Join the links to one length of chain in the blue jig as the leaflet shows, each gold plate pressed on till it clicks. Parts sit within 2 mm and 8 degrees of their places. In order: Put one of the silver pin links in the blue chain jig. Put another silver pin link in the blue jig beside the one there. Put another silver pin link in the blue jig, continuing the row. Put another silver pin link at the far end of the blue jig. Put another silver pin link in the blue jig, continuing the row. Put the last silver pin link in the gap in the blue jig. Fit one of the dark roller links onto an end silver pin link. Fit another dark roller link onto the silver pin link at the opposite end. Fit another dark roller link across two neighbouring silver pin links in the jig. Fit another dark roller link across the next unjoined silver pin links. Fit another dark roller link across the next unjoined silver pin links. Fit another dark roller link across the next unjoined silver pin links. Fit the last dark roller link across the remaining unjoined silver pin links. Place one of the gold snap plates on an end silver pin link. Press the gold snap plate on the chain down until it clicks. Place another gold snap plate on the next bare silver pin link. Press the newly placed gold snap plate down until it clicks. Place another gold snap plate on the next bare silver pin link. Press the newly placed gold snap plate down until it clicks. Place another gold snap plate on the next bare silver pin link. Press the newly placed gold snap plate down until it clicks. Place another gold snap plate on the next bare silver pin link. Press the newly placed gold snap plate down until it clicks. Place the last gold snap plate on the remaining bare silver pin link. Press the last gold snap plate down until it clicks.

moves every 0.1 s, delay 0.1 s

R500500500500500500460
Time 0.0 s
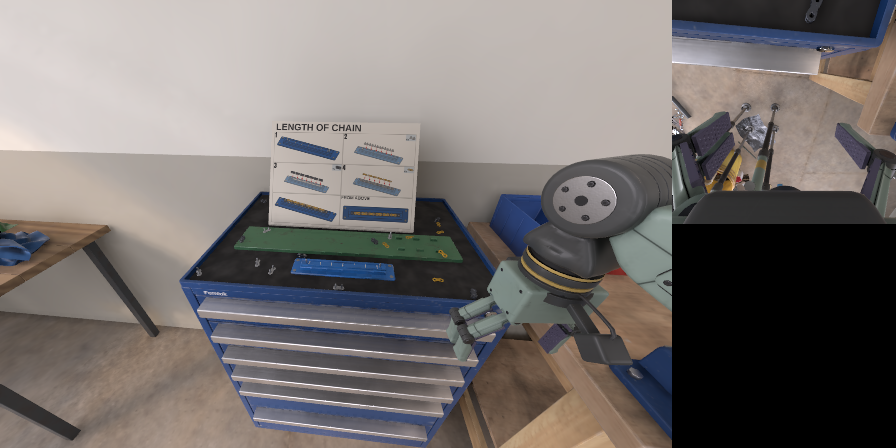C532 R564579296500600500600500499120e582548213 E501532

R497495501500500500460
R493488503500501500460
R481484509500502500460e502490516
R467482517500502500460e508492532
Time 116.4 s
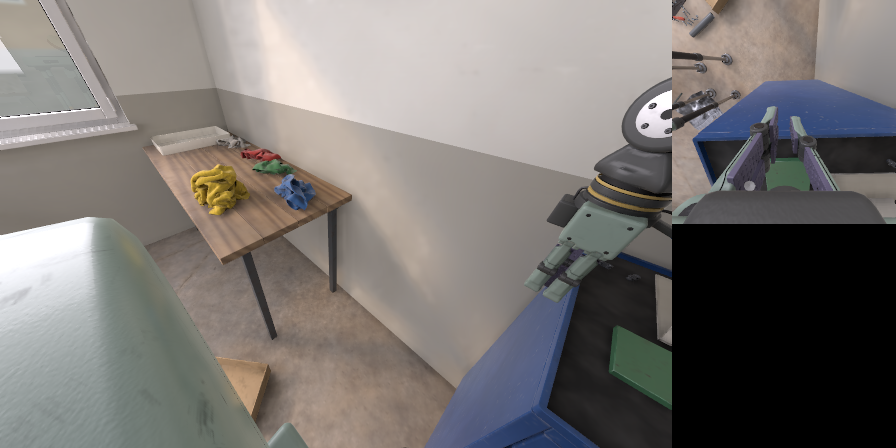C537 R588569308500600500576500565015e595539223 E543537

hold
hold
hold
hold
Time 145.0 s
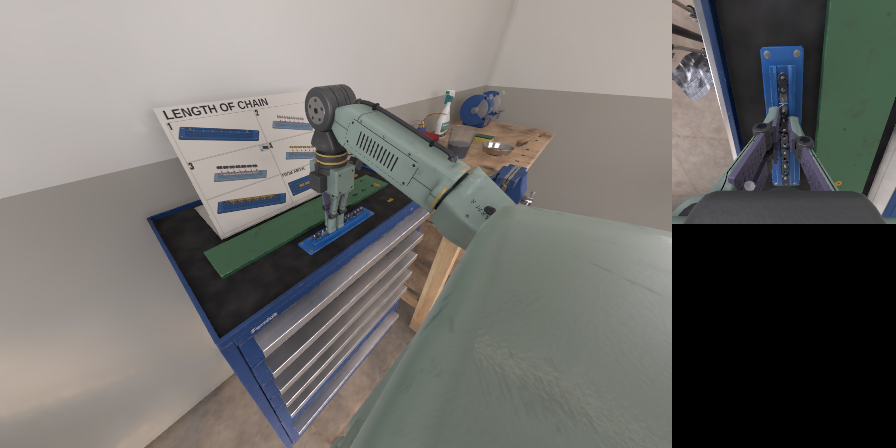C537 R501576358500600500432500573010e556546294 E451537

R500500500499500501505
R500500500500500500500
hold
R500499500
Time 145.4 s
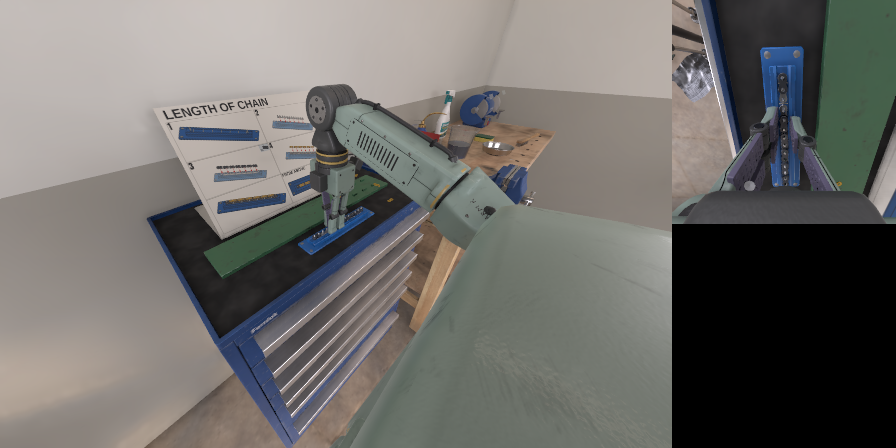C537 R500576358499600499431500573015e556546294 E451537

R500495500
R500491500
R500488500e497492499
R500488500e496491499
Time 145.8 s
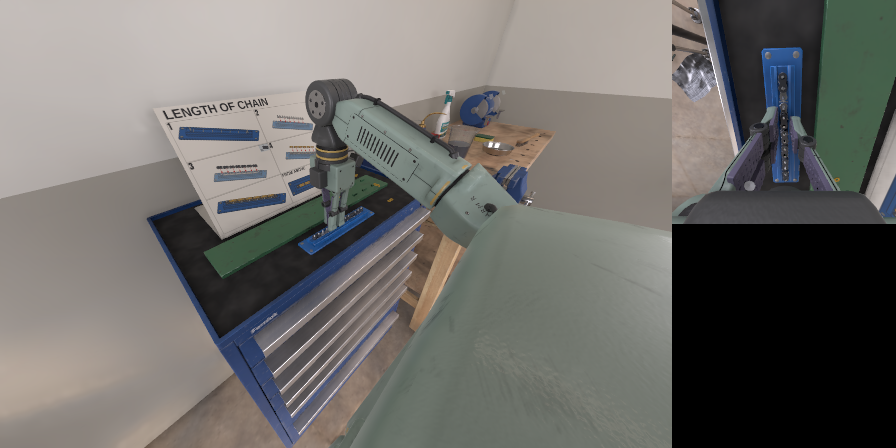C537 R501573358499600499432500573015e555545294 E451537

R500488500e496493500
R500491500e497495500
R500495500501500499500
hold
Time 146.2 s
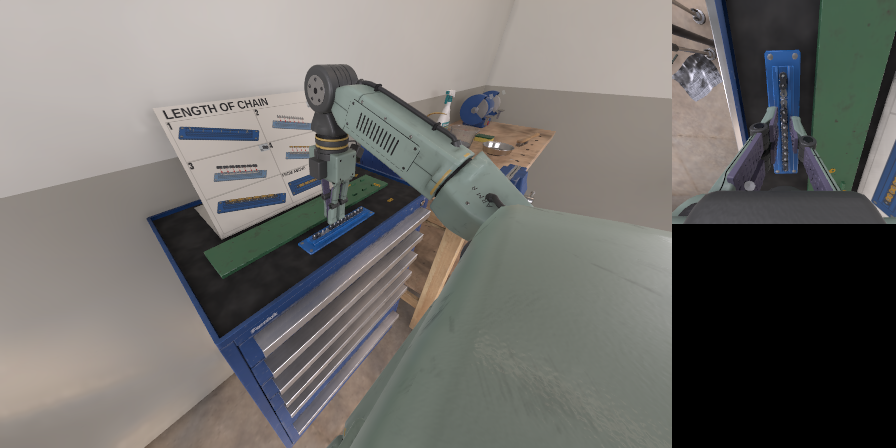C537 R501569358500600499431500573015e554542294 E451537

hold
hold
Re500505503
R499500500e501514508
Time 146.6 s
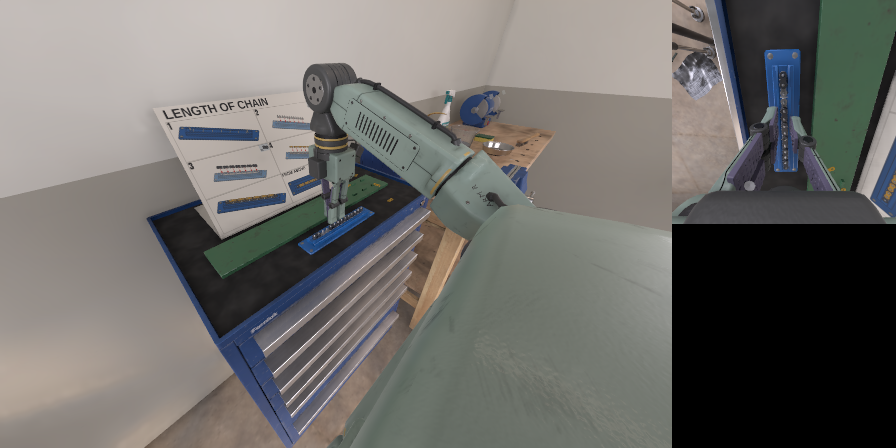C537 R501569358500600500432500573015e554541293 E451537

Re500520512
R500500500e500516509
Re500508504
hold
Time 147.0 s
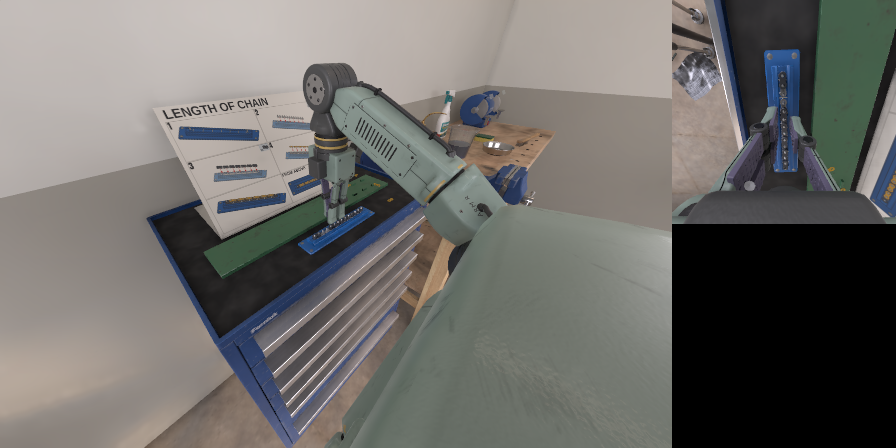C537 R501569358500600500432500573015e554548297 E451537

hold
hold
B500497500
B500494500
B499489500
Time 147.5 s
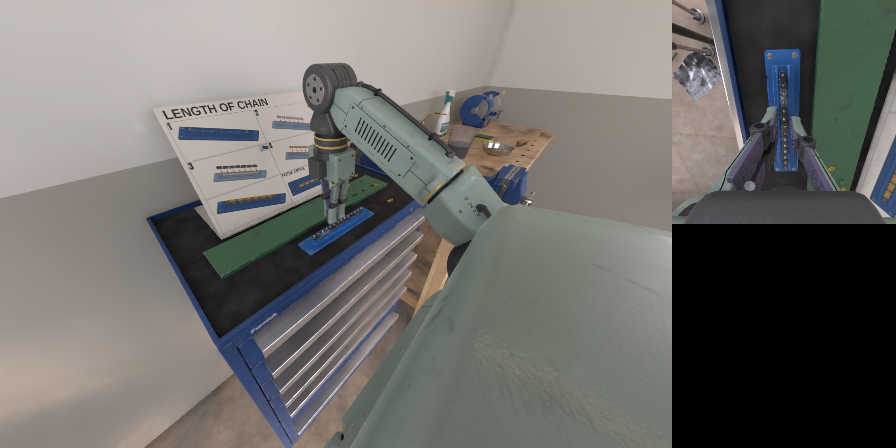C537 R501569358500600500432500573015e553548297 E451537

B499485500
B499481500
B499478500
B498475500
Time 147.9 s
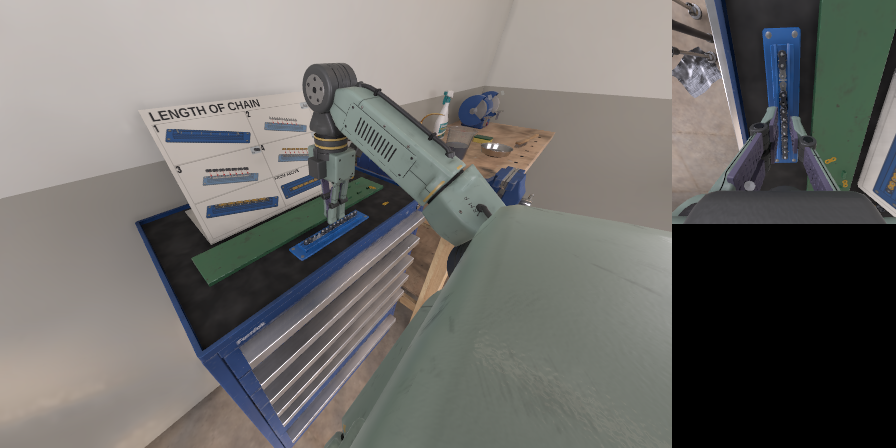C537 R501569358500600500432500573015e553548297 E451537

B498471500
B498468500
B498464500
B498462500
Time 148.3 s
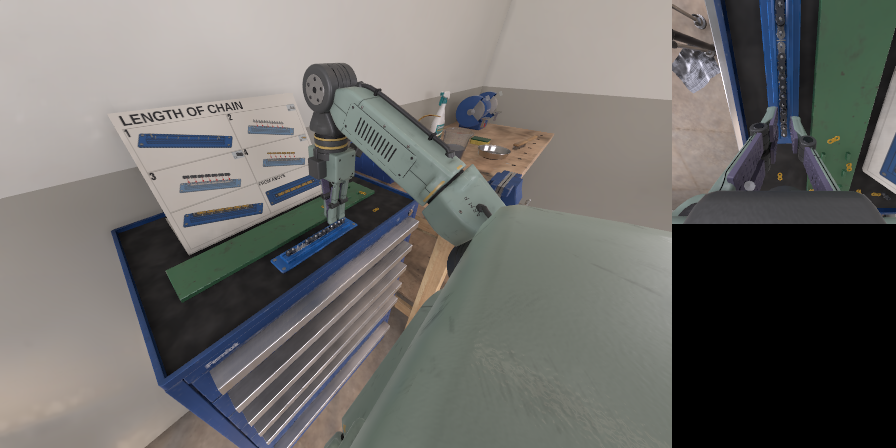C537 R501569358500600500432500573015e552548296 E451537

B498460500
B498459500
B497458500
B497457500
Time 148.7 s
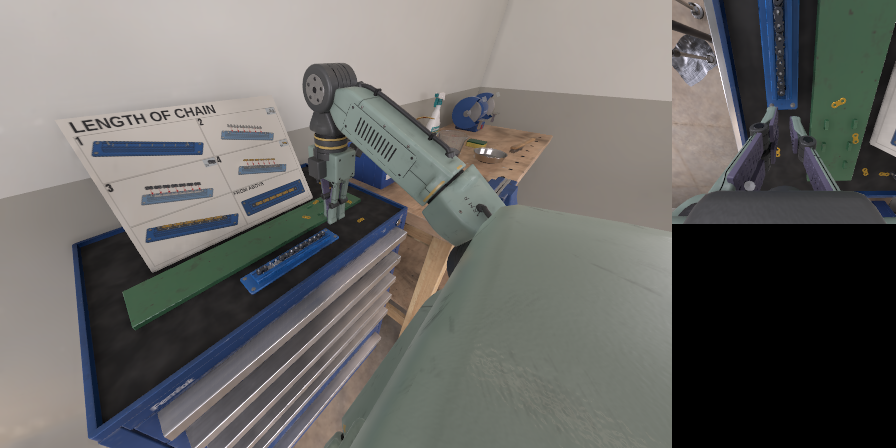C537 R501569358500600500432500573015e552548296 E451537

B498456500
B498455500
B497456500
B497456500
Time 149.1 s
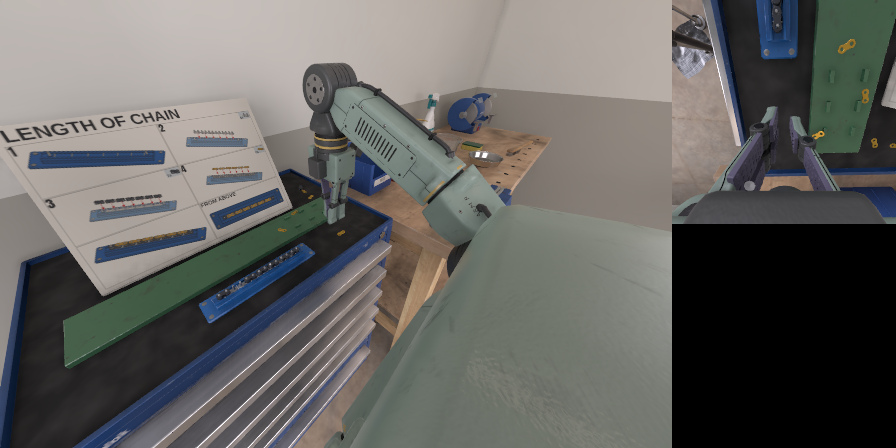C537 R501569358500600500432500573015e552548295 E451537

B498458500
B498459500
B498460500
B497461500
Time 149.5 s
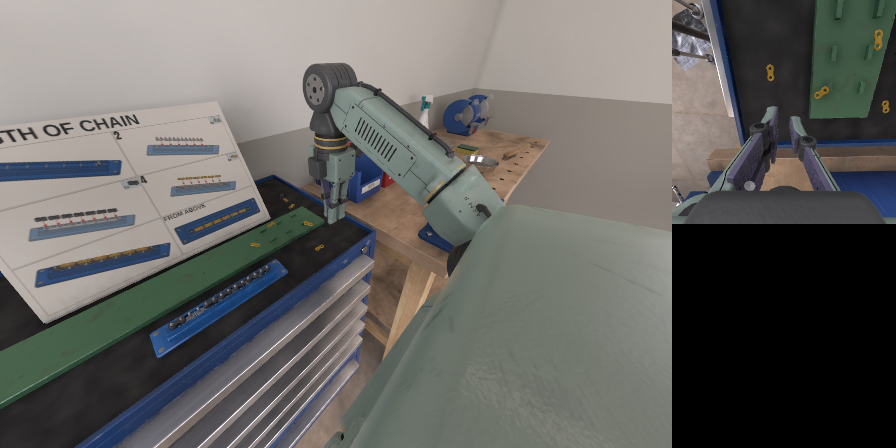C537 R501569358500600500432500573015e552548296 E451537

B498464500
B498467500
B498470500
B498474500
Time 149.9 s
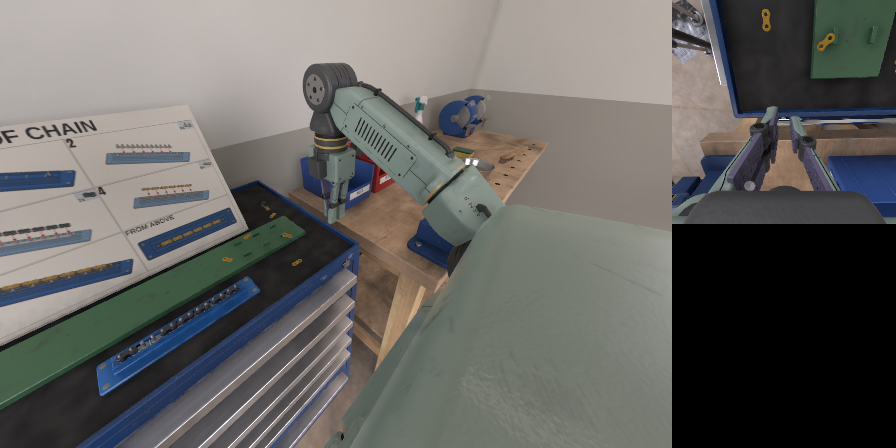C537 R501569358500600500432500573015e552548296 E451537

B499477500
B499481500
B499485500
B499489500
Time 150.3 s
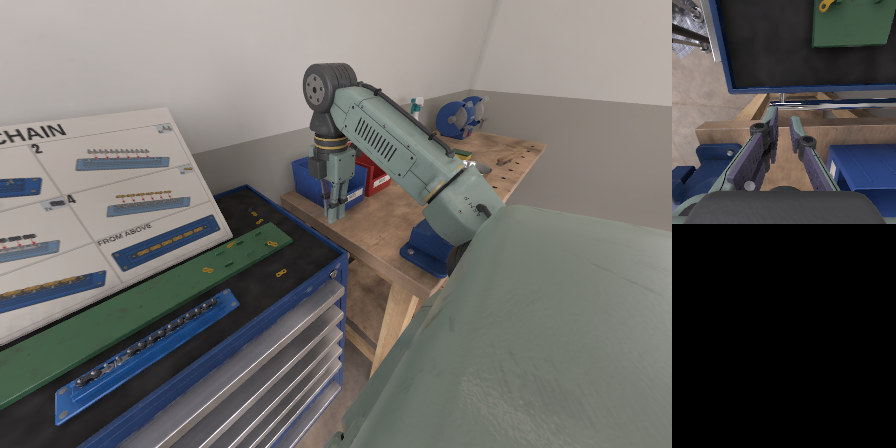C537 R501569358500600500432500573015e553548297 E451537

B500493500
hold
hold
hold
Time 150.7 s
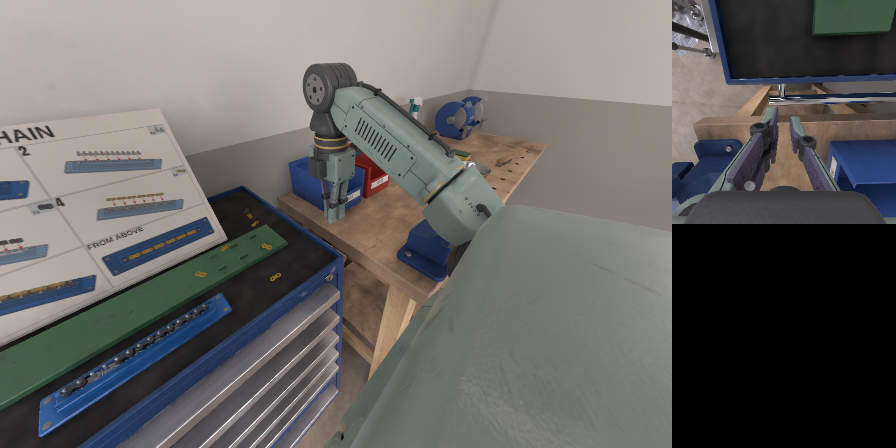C537 R501569358500600500432500573015e554548297 E451537

hold
hold
E501500
E515500
E543500
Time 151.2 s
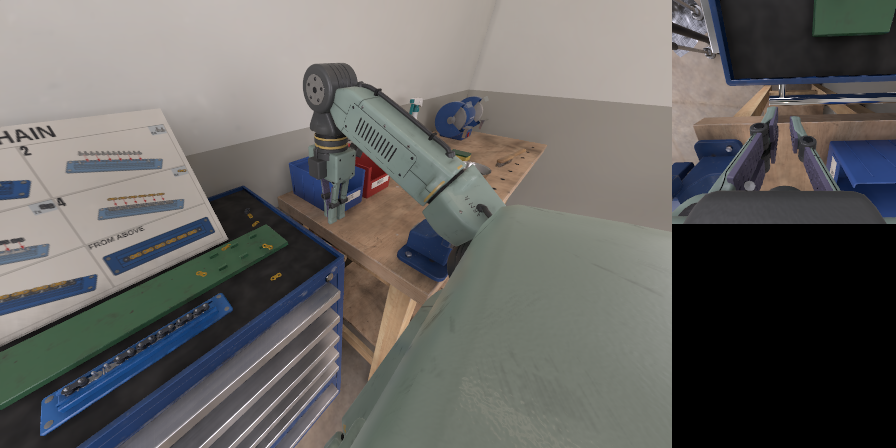C537 R501569358500600500432500573015e554548297 E451537

E578500
E608500
E627500
E628500
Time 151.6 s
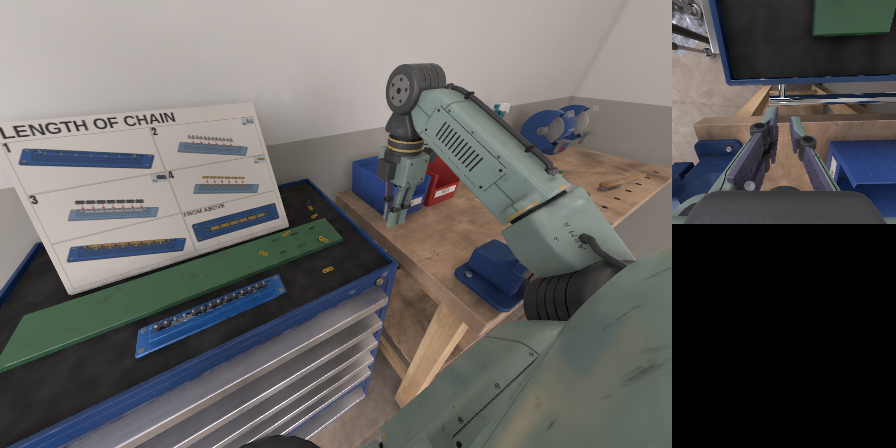C537 R543569352500600500459500591015e573548277 E470537

E613500
E583500
hold
hold
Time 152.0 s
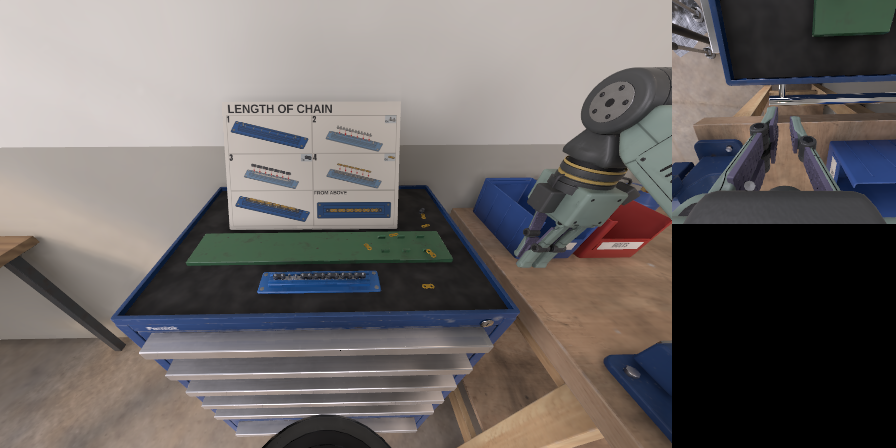C537 R594569321500600500504500600015e587548241 E496537

hold
hold
hold
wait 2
R497496506500497500500e497490504
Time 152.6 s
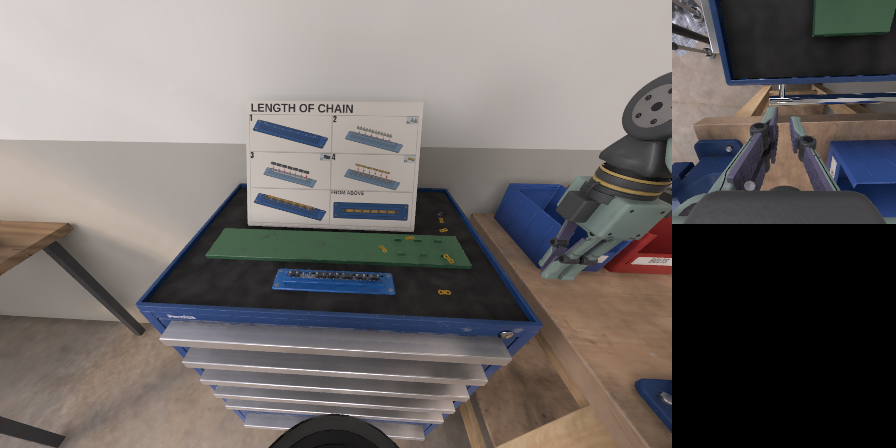C537 R598569317500600500508500600015e588548237 E499537

R494493515500494500500e494482510
R489492528500489500500e496485525
R485494539500484500500e498492536
R482496545500481500500e498496543
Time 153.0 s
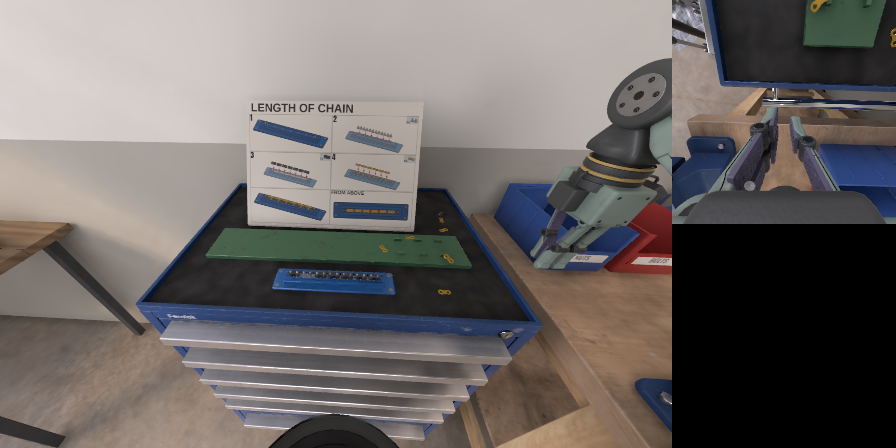C537 R595566324500600500499500600015e586543243 E499537

R482498546500481500500e496498544
R481501547501480500500e494500545
R482503547501480500500e492501543
R482504546501481500500e490502543
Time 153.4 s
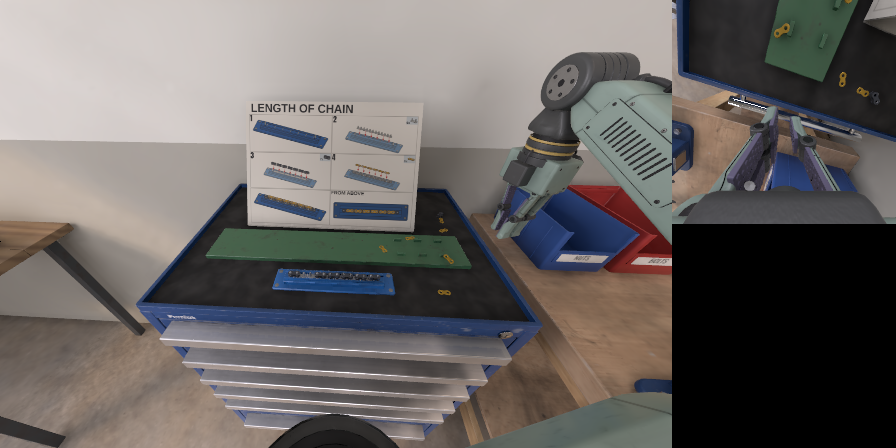C537 R587565343500600499471501596015e585542262 E499537

R482506546501481500500e488503544
R482510546501481500500e486505543
R482513545501481499500e485507541
R485515537500484499500e486507533
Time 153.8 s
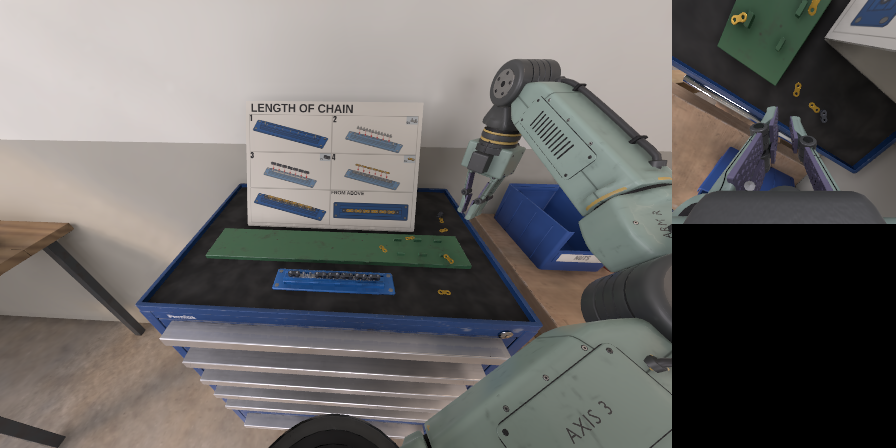C537 R579568363499600500445500583015e579543281 E499537

R489517529500488500500e489508525
R494516518501493500500
R497513509501496500500
R499507503
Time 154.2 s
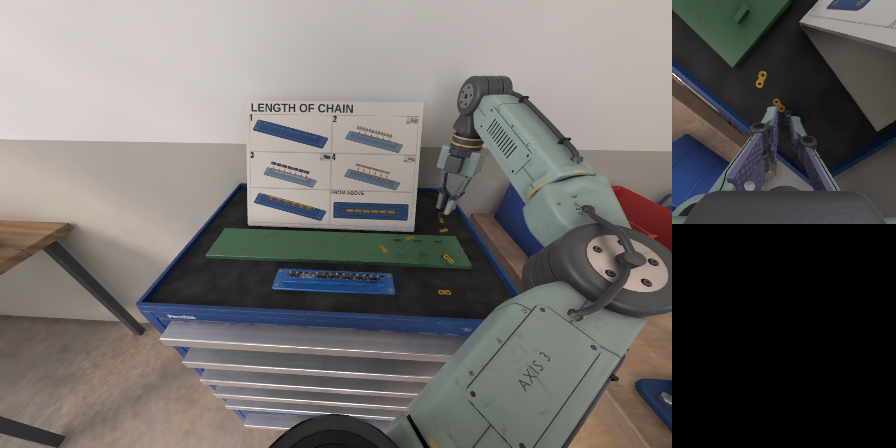C537 R574575376500600499430500572015e574547292 E499537

R500503501
hold
hold
hold
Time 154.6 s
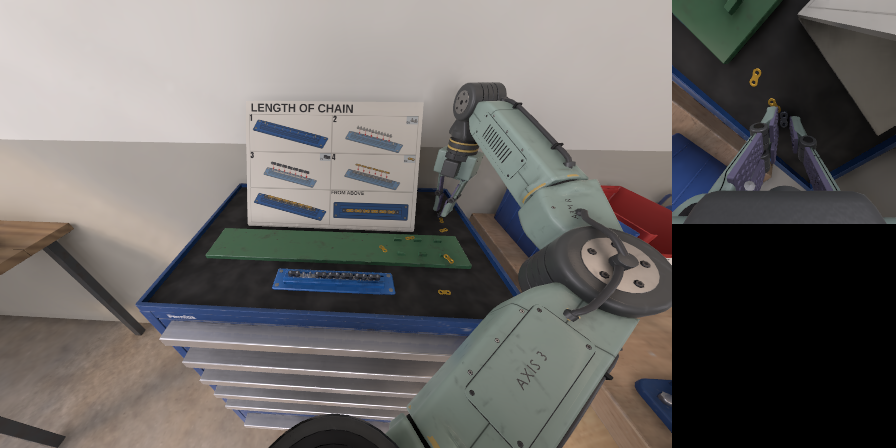C537 R574577377500600500429500571015e574548293 E499537

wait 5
R500503500500501500500
R500505500500503500500
R500506500
R500505500
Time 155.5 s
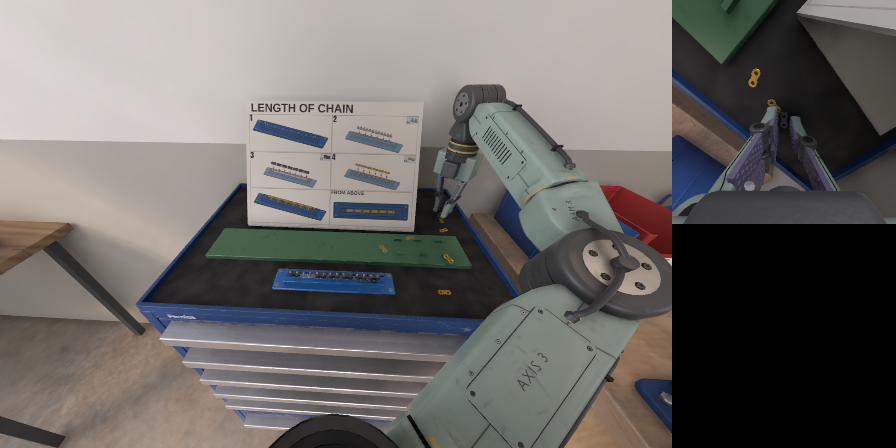C537 R574578377500600500431500572015e575548292 E499537

R500504499
R500503499
hold
hold
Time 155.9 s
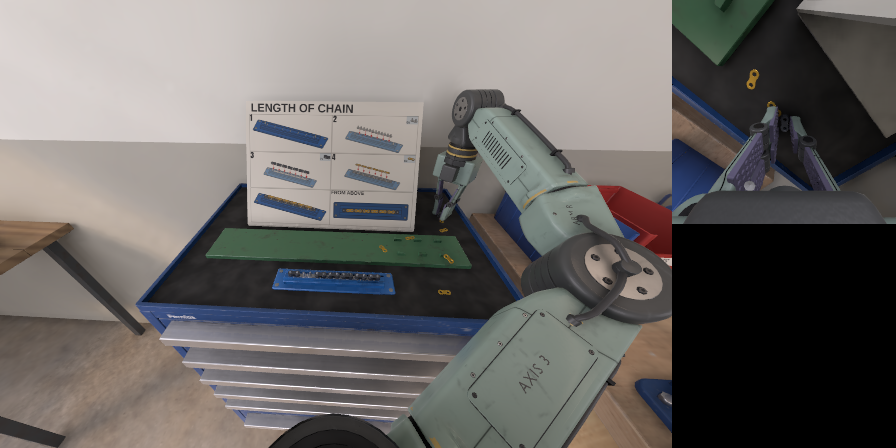C537 R574580377500600500431500573015e576550292 E499537

hold
R500500500500500500485
hold
hold
hold
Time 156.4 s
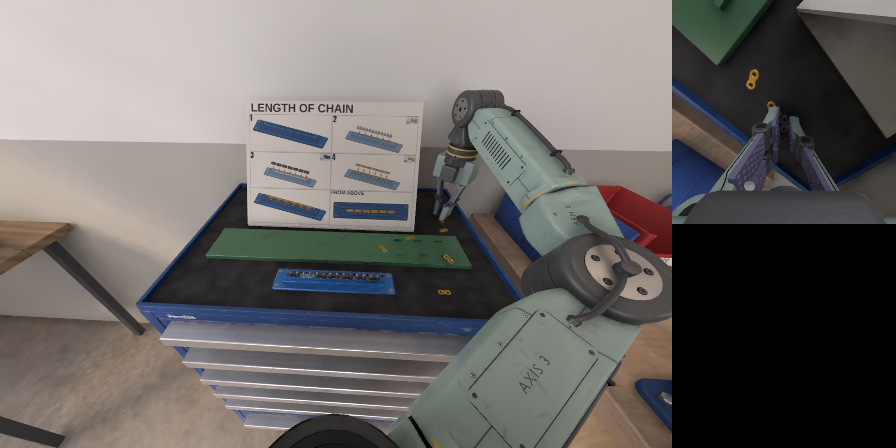C537 R574580377500600500431500573011e576550292 E499537

hold
hold
hold
hold
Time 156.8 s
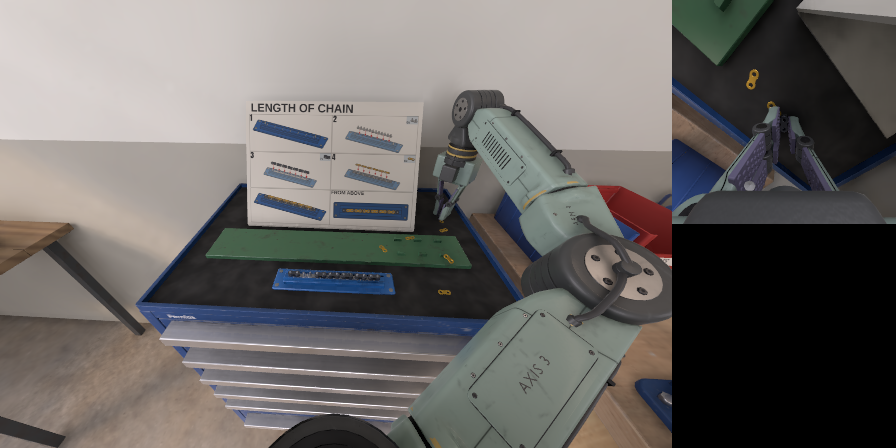C537 R574580377500600500431500573010e576550292 E499537

R500497500
R500493500
R499488489
R498483469e512491472
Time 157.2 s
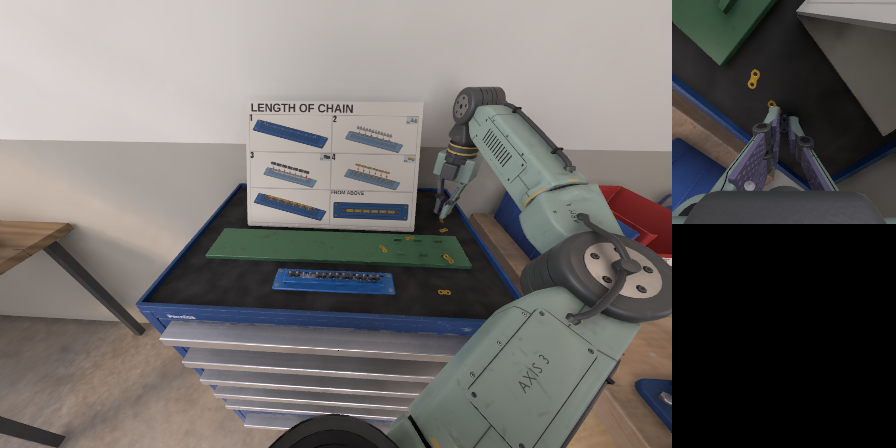C537 R574578376500600500431500573010e575549292 E499537

R497483453e518490458
R496487446e517486448
R492492447499501501500e513486448
R485494449499504501500e509489452
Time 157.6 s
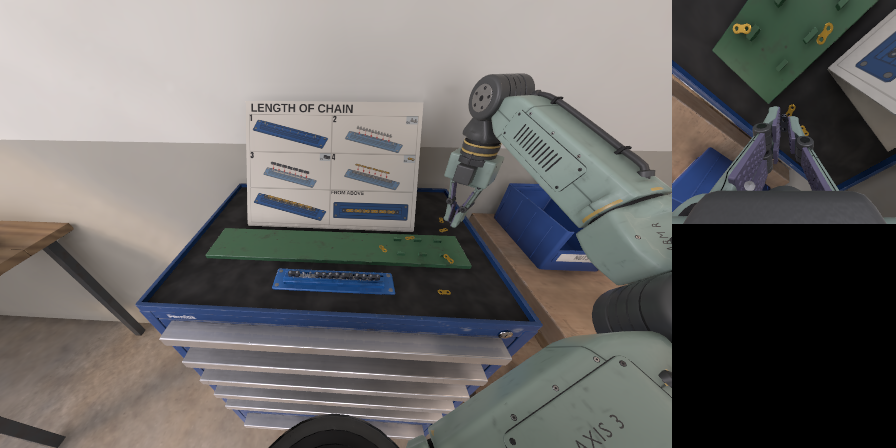C537 R572572357501600501431500573010e582545276 E499537

R474494456499507501500e505492462
R461495466499510501500e502495478
R452497476499513501500e501498490
R448498482499515501500e499497501
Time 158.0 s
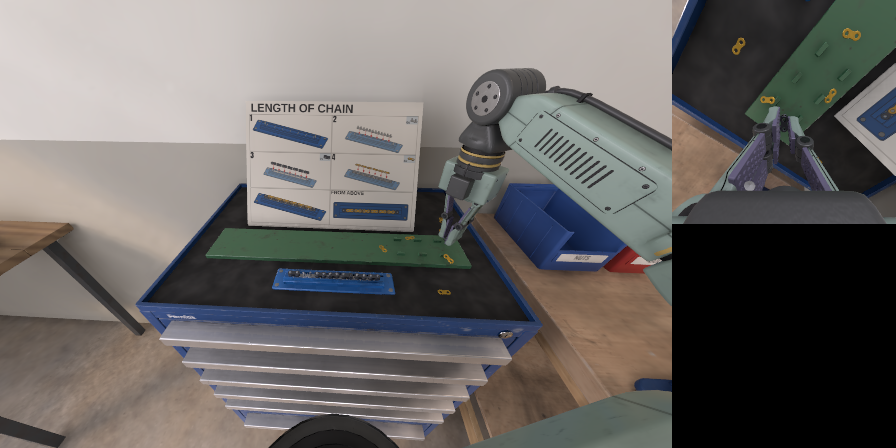C537 R559570340501600501441500580010e584541259 E499537

R447498486499515501500e497497508
R445499487499515501500e496498514
R446499487500515501500e496499517
R446499487500515501500e495497520
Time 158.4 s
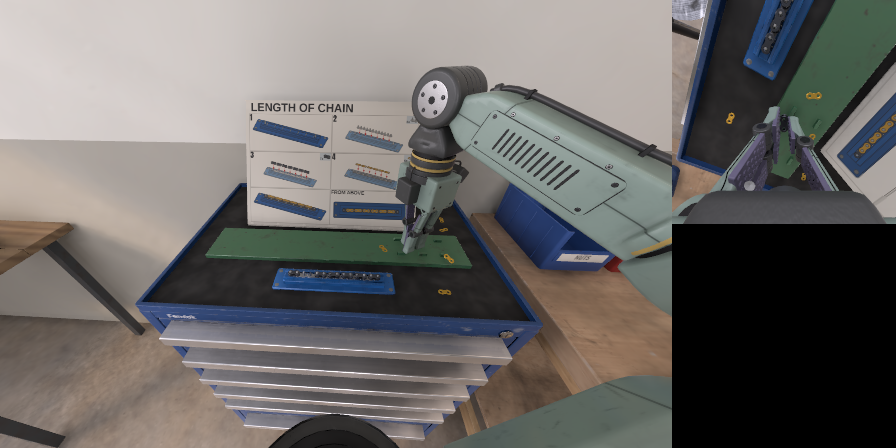C537 R537569333501600500460500592010e583539261 E499537

R446500487500515501500e492495523
R445501487499515501500e489494526
R446502487499515501500e486490525
R446503487500515501500e485491529
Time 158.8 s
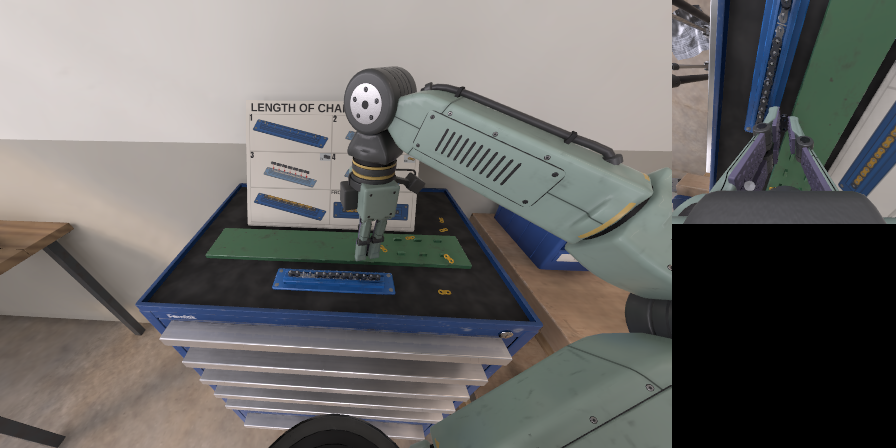C537 R514569327501600500481500598010e580537270 E499537

R449503488500514501500e484495532
R456504490500512501500e484498531
R466505492500510501500e486498524
R477505494500507501500e491500517
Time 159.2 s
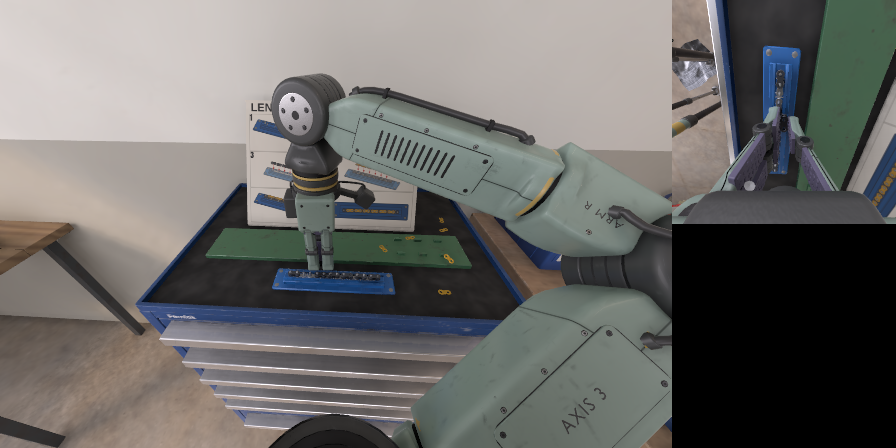C537 R494571322501600500500500600010e573534283 E499537

R488504497e496505512
R495503499e498508511
R498502500500500500500e499507508
Re500504504
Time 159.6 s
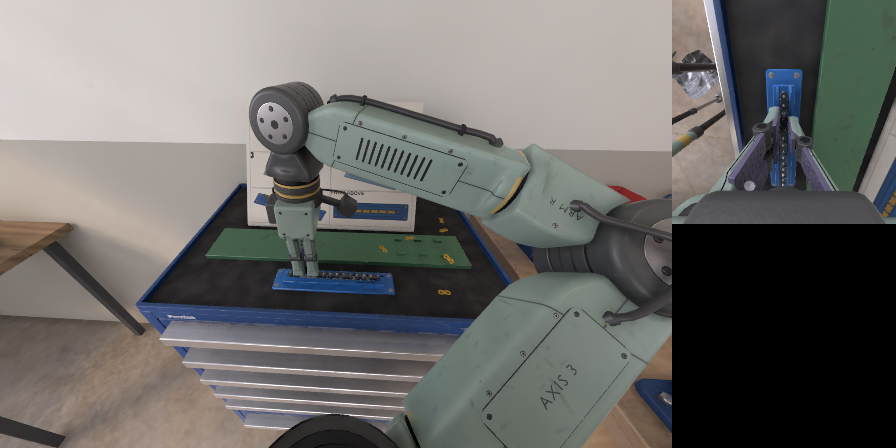C537 R489573321500600500505500600010e570535289 E499537

hold
hold
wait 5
R500500500499500501500
R500501500498500502500
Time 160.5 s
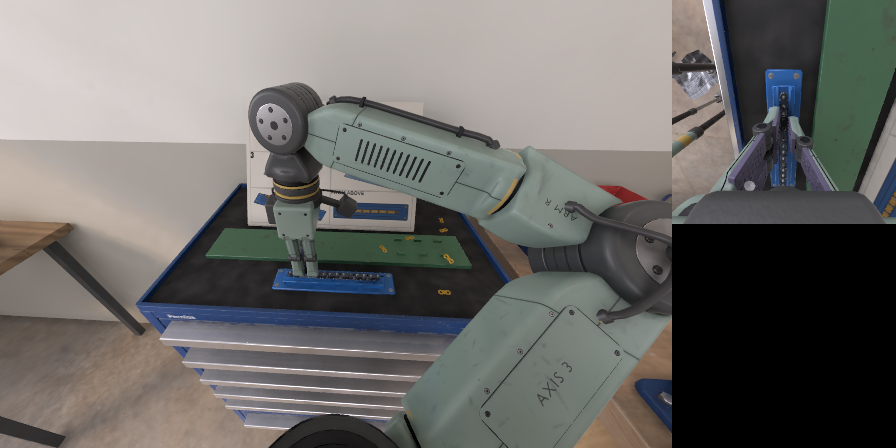C537 R489573321500600500505500600010e570536290 E499537

R500503500
R500504500
R500505500
R500504500
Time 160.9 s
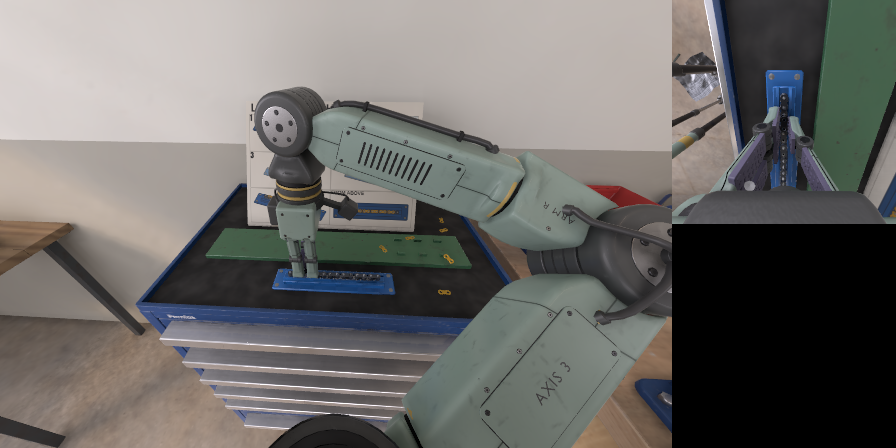C537 R489574321498600498505502600010e571538290 E499537

hold
R500501500
hold
hold
R500500500500500500510
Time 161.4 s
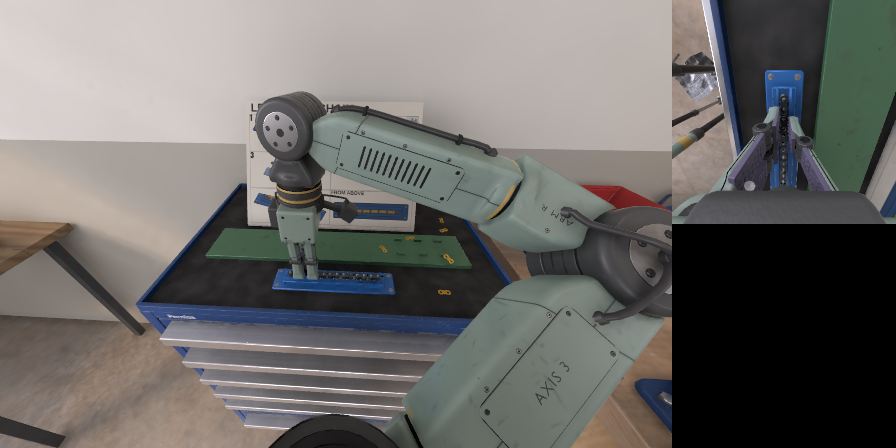C537 R489575321498600498505502600010e571538290 E499537

R500500500500500500505
hold
hold
R500499500
R500496500
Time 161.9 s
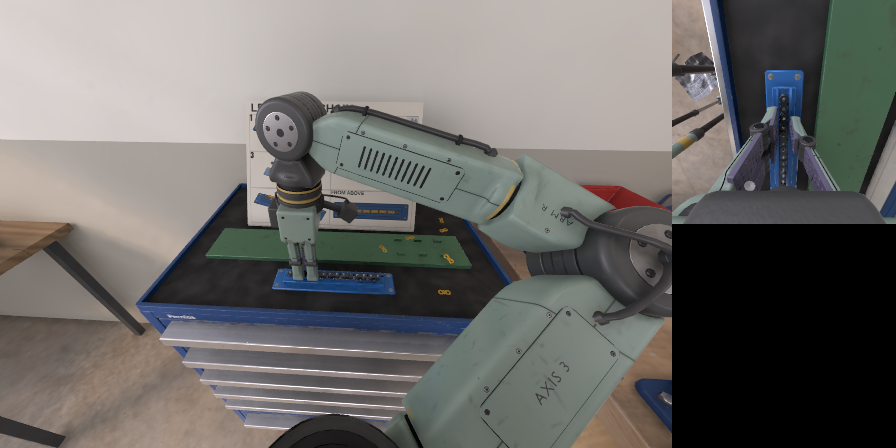C537 R489575321498600498505502600015e571538290 E499537

R502492501500502500500
R514489507501511500500
R527488513501521499500e509492476
R535491517502527499500e511491471
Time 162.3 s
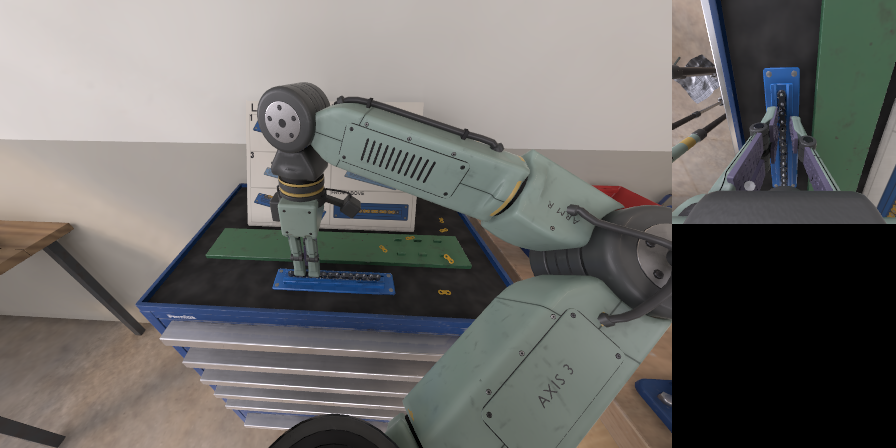C537 R492572322498600499511501599015e572537288 E499537

R538495519502529499500e510493472
R539499519502529498500e508494474
R538501518502529498500e507502484
R538502519502530498500e508509491
